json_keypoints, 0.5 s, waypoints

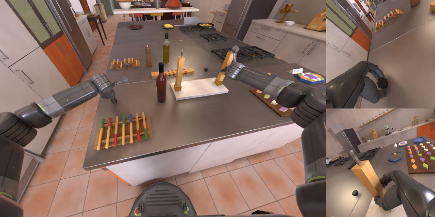R 748 -430 134, 81 16 -56, 19 -98 -1, 24, tips 14 28 124, 23 67 125, 6 68 125, -10 43 56, -22 42 51. L 598 286 23, 0 0 -100, -87 -50 0, 27, tips 15 -25 124, 24 -68 125, 6 -67 125, -10 -42 56, -22 -41 51. Base. Head -2 45. Camera 98 -3 494, 67 -2 -74, -3 -100 0
{"right": {"points": [650.2, -449.8, 201.0, 743.6, -408.5, 134.2, 751.9, -452.2, 133.6], "thumb": [14.5, 27.9, 124.0], "index": [23.2, 67.2, 125.0], "middle": [6.1, 67.5, 124.6], "ring": [-10.1, 43.4, 55.8], "little": [-21.8, 41.8, 51.0]}, "left": {"points": [597.9, 285.4, 143.5, 577.8, 273.8, 23.4, 618.7, 297.5, 23.6], "thumb": [15.0, -25.5, 123.8], "index": [23.9, -68.4, 124.9], "middle": [5.9, -67.1, 124.5], "ring": [-10.1, -42.4, 56.1], "little": [-21.8, -41.5, 50.7]}, "base": [0.0, 0.0, 0.000], "head": [-0.035, 0.786]}

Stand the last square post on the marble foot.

{"right": {"points": [649.5, -450.4, 196.9, 741.9, -405.3, 129.9, 751.7, -456.4, 129.1], "thumb": [14.4, 23.4, 124.3], "index": [23.3, 71.4, 125.1], "middle": [6.3, 71.6, 124.7], "ring": [-10.2, 43.7, 55.6], "little": [-21.3, 41.6, 51.5]}, "left": {"points": [561.7, 276.6, 196.1, 548.0, 268.7, 76.0, 576.2, 285.0, 76.2], "thumb": [16.2, -32.9, 122.6], "index": [23.1, -64.3, 123.9], "middle": [5.9, -64.8, 123.7], "ring": [-10.3, -42.6, 55.8], "little": [-21.4, -41.5, 50.7]}, "base": [0.0, 0.0, -0.001]}
